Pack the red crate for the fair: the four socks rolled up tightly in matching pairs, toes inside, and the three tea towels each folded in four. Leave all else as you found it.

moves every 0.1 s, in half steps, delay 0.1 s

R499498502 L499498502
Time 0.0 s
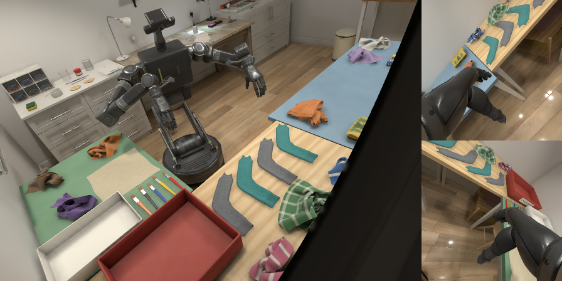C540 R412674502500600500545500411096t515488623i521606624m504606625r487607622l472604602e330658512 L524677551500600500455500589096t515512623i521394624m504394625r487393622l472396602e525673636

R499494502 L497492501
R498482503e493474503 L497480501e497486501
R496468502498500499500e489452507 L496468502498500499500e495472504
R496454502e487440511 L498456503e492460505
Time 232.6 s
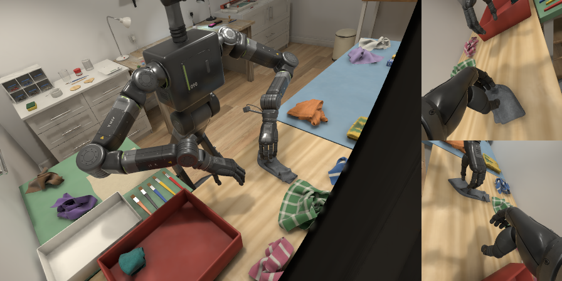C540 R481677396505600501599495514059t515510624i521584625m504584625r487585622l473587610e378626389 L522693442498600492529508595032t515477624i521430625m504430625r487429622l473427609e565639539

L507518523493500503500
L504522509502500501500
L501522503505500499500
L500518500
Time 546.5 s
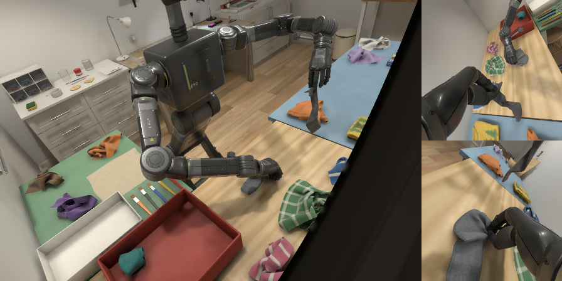C540 R521703416511599508577486562000t516547619i520555623m504558623r488558622l472560609e426634385 L577634471497600492538509592000t515455624i525453625m505451626r487453622l472451610e568601568

Rt501505499r500498500l500498500
R498500499i500494498m500498500
Rt501506498r500498500l500498500
Rt501506498i500493498m500498500r500498500
R497496501t501507498
R497492501l500499500
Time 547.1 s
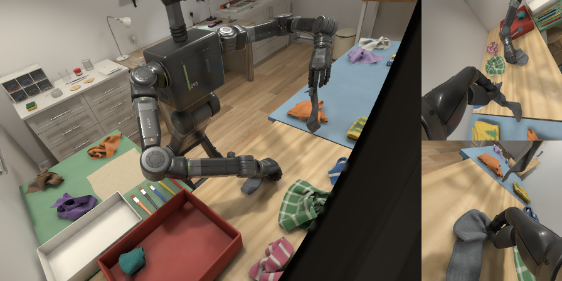C540 R521703416511599508577486562000t515547620i521555624m504556623r488554622l472556609e426634385 L577634471497600492538509592000t515455624i525453625m505451626r487453622l472451610e568601568

R498490499i499492497m500498500r500499500l500498500
R499488497t502507497i499491497r500498500
R502484497
R506478494499500502500t502508497m500498500l500499500
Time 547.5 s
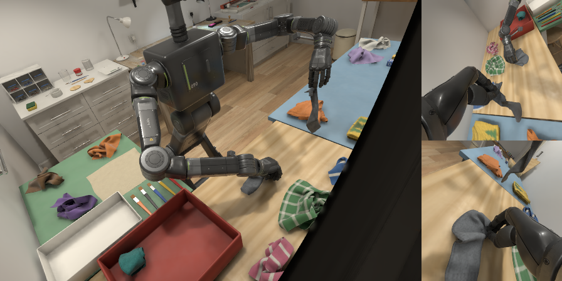C540 R521701415511599508577487563000t515547621i521555625m504555623r488553622l472555609e425634384 L577634471497600492538509592000t515455624i525453625m505451626r487453622l472451610e568601568

R510472492497500505500t500492504i500500501m500501502r500497500l500498500
R511468493496500507500t500495504i500497501m500498502r500495500l500495500
R513464494494500506500i500496500m500497501
R512466496495500504500t500499501m500499500r500501499l501500500
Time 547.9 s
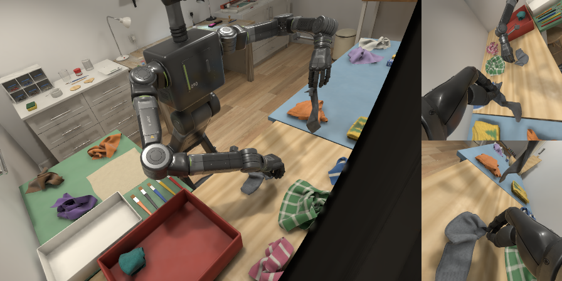C540 R523696414507600506577491563000t515542624i521555626m504554626r487549622l472551609e428630383 L577634471497600492538509592000t515455624i525453625m505451626r487453622l472451610e568601568

R507478497t501509497i500494498m500497499
Rt502517493i499490496m500496498r500503500
Rt502518493i499489496m500495498
R497498501t502510496i499493497m500498499
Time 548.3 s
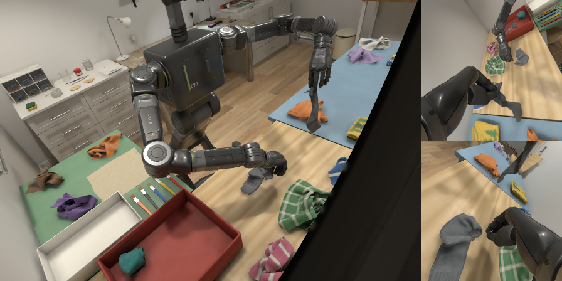C540 R525692413506600504577493563000t514545623i521553626m504551625r488551621l473552609e430627382 L577634471497600492538509592000t515455624i525453625m505451626r487453622l472451610e568601568

R498496503499502502500t502503499i500498499m500503500r500504501l499505501
R500492507498506503500t501487501i500512501m500512501r500512501l498510501
R502488513497510505500t500476501i501519500m499524502r500523501l499520501
R502486515496514507500t500475501m500519500r500517499l500519500
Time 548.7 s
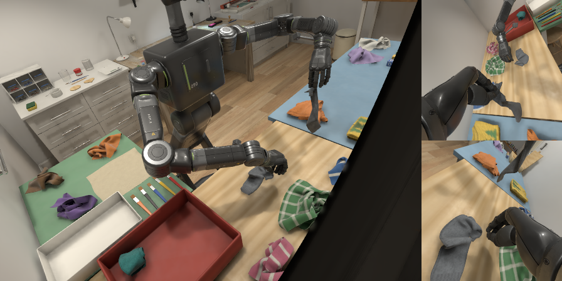C540 R525691414504600503579495561002t515541624i521558626m504558625r487558623l472559610e431627382 L577634471497600492538509592000t515455624i525453625m505451626r487453622l472451610e568601568

R501486517495516509500i499513499m501513499l501514499
R499488521494518510500t500492500r500506499l501508499
R500490519494518510500
R499494521494518510500
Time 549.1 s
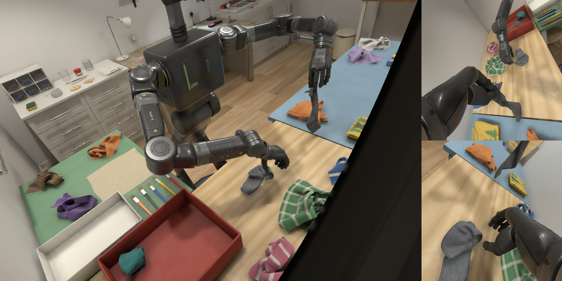C540 R525689418497600499586503550041t515519624i521574625m504575625r487574622l472577610e434623382 L577634471497600492538509592000t515455624i525453625m505451626r487453622l472451610e568601568

R497498521495516509500
R494502522497516510500
R492506521497516510500
R494510522496516507500e519500507
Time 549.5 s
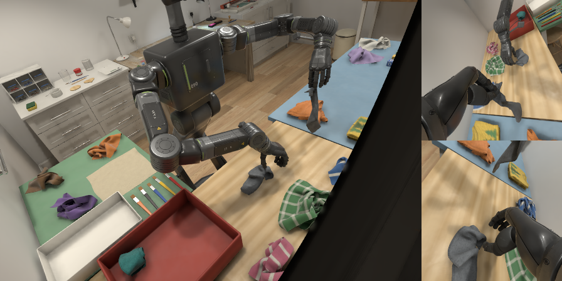C540 R525689422489599496591511539042t515518625i521575625m504575625r487576622l472578610e438622382 L577634471497600492538509592000t515455624i525453625m505451626r487453622l472451610e568601568

R494512522496516507500
R494512517498514508500
R496514511499512506500
R495514504498510503500
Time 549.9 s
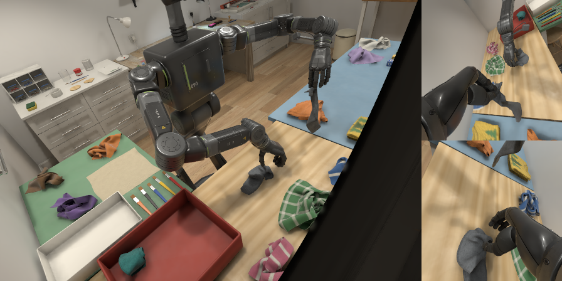C540 R524692426483598495594517529042t515518625i521575625m504575625r487576622l472578610e441623384 L577634471497600492538509592000t515455624i525453625m505451626r487453622l472451610e568601568

R497510501
R497508501501500498500
hold
hold
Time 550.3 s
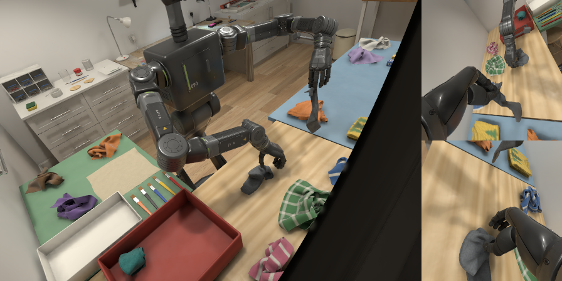C540 R524695427483598496595518526042t515518625i521575625m504575625r487576622l472578610e442625385 L577634471497600492538509592000t515455624i525453625m505451626r487453622l472451610e568601568

R498498499
hold
R497506501
R497516501
R497522501499500497500
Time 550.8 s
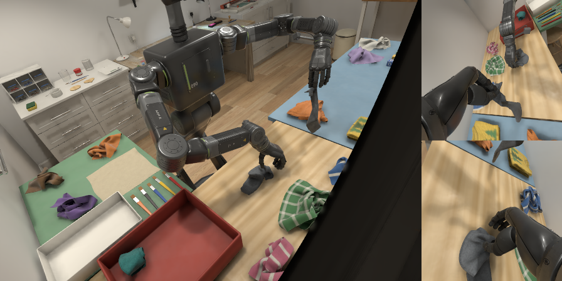C540 R524696427483598496595518526042t515518625i521575625m504575625r487576622l472578610e442625385 L577634471497600492538509592000t515455624i525453625m505451626r487453622l472451610e568601568

R496522500
R496522500
R496522500501500498500t500503500i500499500m500499500r500498500
R496514500t500504499m499500500r500497500l500497500
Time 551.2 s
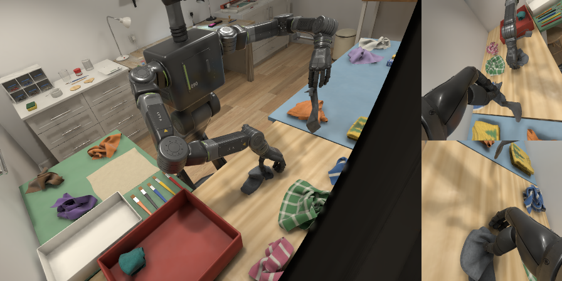C540 R523701427484599496595517526042t515518625i521575625m504575625r487576622l472578610e441628386 L577634471497600492538509592000t515455624i525453625m505451626r487453622l472451610e568601568

R494506499t501508499i500497500m500499500r500495500l500494500
R490506497498500503500t501511498i500495500m500498500r500495500
Rt501511498r500497500
R489506496t500509498i500494499m500497499r500498500l500498500
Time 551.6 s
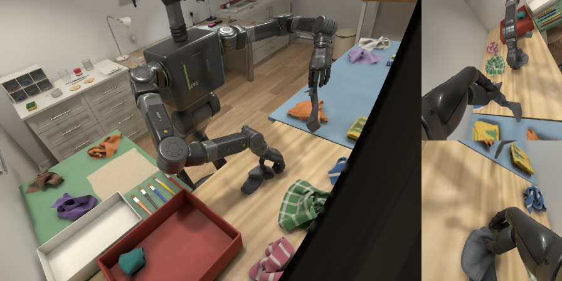C540 R523702427485599496595516526030t516527623i520572625m504574625r487570622l472573610e441629386 L577634471497600492538509592000t515455624i525453625m505451626r487453622l472451610e568601568

R488504497500500504500t500506499i500495499m500497500r500497500l500497500
R488504497499500506500t500505499i500495499m500496499
Rt500505499i500496500r500497500l500497500
R492502498498500503500t500504499i500496500m500497500r500498500l500497500
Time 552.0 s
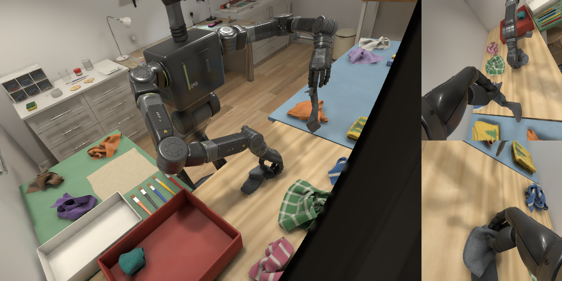C540 R522702426482598496595518526017t516535622i520566624m504570624r487567622l472570610e441629386 L577634471497600492538509592000t515455624i525453625m505451626r487453622l472451610e568601568

R490502497497500505500t500503500r500498500
R490502497t500503500i500497500m500497501r500497500l500497500
R491502499500500504500t500503500i500498500
R491502499t500503499i500497499m500497500r500497500l500497500
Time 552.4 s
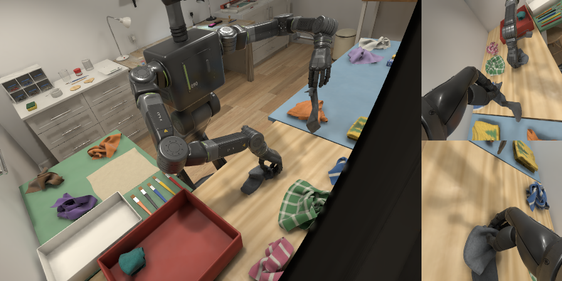C540 R521702426480598494595520525010t516539621i520562624m504566624r487565622l472566610e441628386 L577634471497600492538509592000t515455624i525453625m505451626r487453622l472451610e568601568

R491500499t500503499m500497500r500497500l500497500
R489498498500500496500t500503499i500497500
R488494497504500486500
R490494497503500488500m500499500r500499500l500499500
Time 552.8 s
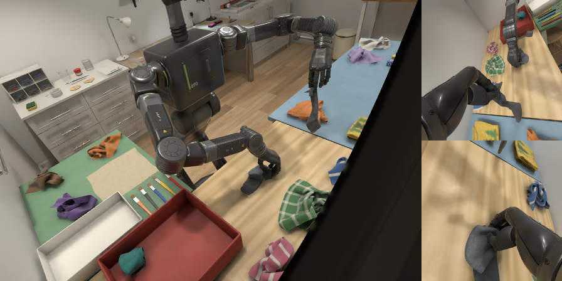C540 R520702426482598495595519526005t516542621i520560624m504563624r488561622l472563610e440628386 L577635471497600492538509592000t515455624i525453625m505451626r487453622l472451610e568601568

R494496499501500494500t500503500i500497500m500498500r500498500l500498500
Ri500497499
Rt500504499r500498500
R498494499501500498500t500505499i500496499m500498500r500498500l501498500
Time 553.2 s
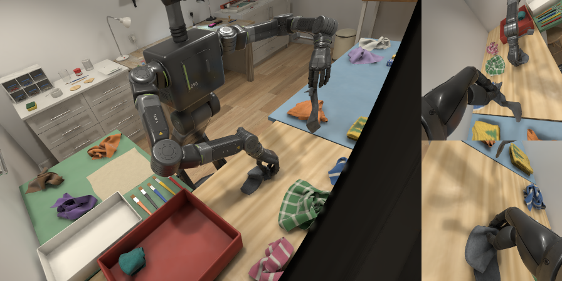C540 R519702425486599496596514526003t516542621i521559624m504562624r488560622l472561610e436629385 L577634471497600492538509592000t515455624i525453625m505451626r487453622l472451610e568601568

R498490499500500496500
R496486500501500494500i500495499e492490493
R495484501502500492500t500505498m500498499r500498500l500498500
R497480498503500490500t500506498i500494498
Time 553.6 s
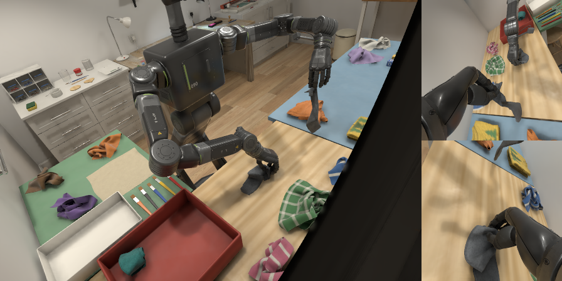C540 R519700425489599497596511526002t516543622i521559625m504560624r488558622l473560610e435628384 L577634471497600492538509592000t515455624i525453625m505451626r487453622l472451610e568601568

R497474498503500490500m500498499
R496466500503500488500m500498500
R496460500503500488500
R497470501502500492500
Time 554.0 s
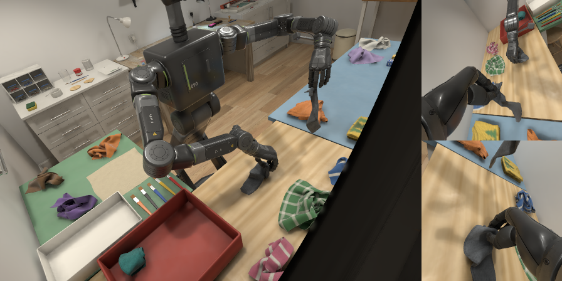C540 R519694425497600499597503526002t516543622i521559625m504560624r488556622l473558610e431627382 L577634471497600492538509592000t515455624i525453625m505451626r487453622l472451610e568601568

Ri500493498m500498499r500499500l500499500
hold
hold
hold
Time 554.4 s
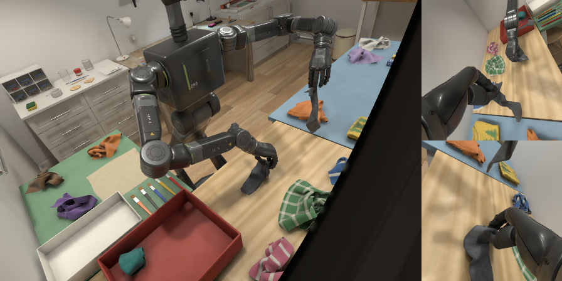C540 R519692425500600500597500526002t516543622i521559625m504559624r488555622l472557610e429626382 L577634471497600492538509592000t515455624i525453625m505451626r487453622l472451610e568601568

Rt500507498
hold
Rm500498500
Rr500499500
R501496503500500496500l500499500
R506492506502500489500t500507497i499492498m500497499
R513490510506500483500
R516490512507500476500
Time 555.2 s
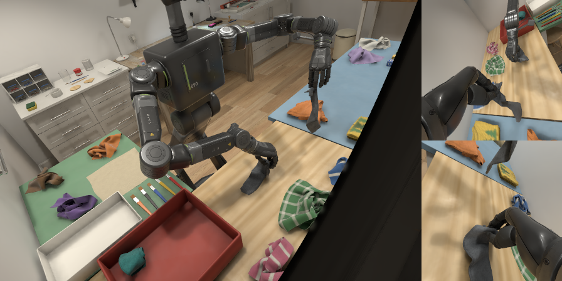C540 R520691426503600500597497526001t516543622i521559625m504559625r488555622l472557610e428627382 L577634471497600492538509592000t515455624i525453625m505451626r487453622l472451610e568601568

R520490514508500472500t500508497r500499500
R521490515509500470500
R520494514510500468500
R516498512508500467500
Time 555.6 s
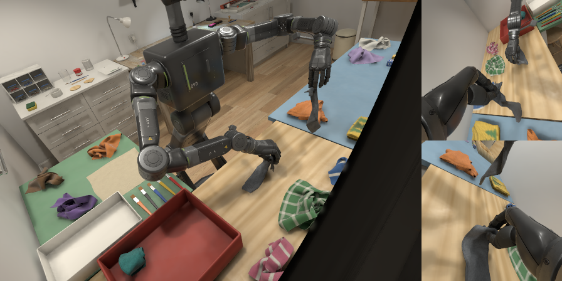C540 R526689429522597506594478525001t516543622i521559626m504558625r488554622l472556610e424633384 L577634471497600492538509592000t515455624i525453625m505451626r487453622l472451610e568601568

R514502511508500467500
R513504510509500466500
R511506509509500466500m500497499
R511508509509500466500l500499500
